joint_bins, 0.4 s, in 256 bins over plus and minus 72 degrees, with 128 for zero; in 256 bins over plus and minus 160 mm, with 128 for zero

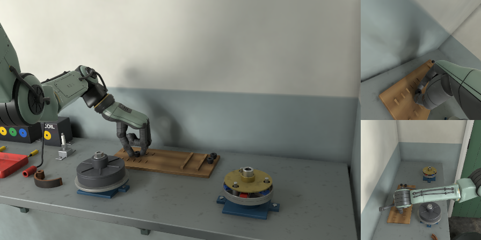R joints -4 20 68 -39 -85 87, 634 -90 31, 0 -3 -100, 17 -99 3, 5, tips 19 38 149, 21 72 151, 8 53 89, -14 48 80. Torso joints 818. Base. Camera -351 -447 493, 92 20 -34, 20 -98 -5

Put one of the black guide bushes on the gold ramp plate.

132 122 146 129 122 118 0 128 130 128 128 126 128 128 128 124 128 128 125 128 128 128 128
